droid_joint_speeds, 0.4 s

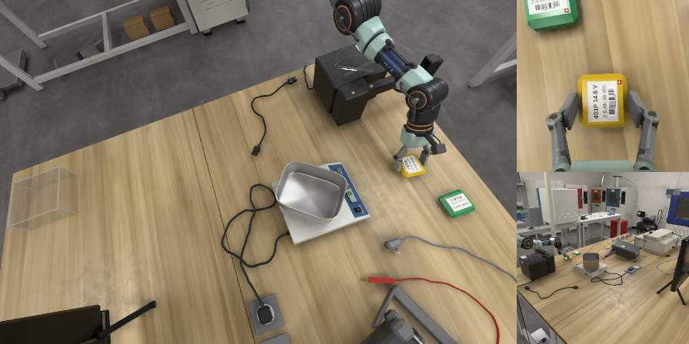R joints -12 52 32 -10 -57 23, 694 115 18, 47 -5 -88, -13 -99 -1, 69. Torso joints 194. Base. Camera 870 -353 766, -41 0 -91, 31 94 -14

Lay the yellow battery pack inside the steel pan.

[0.03, -0.01, 0.18, 0.03, -0.17, -0.05, 0.40, 0.000, 0.000, 0.000, 0.000]
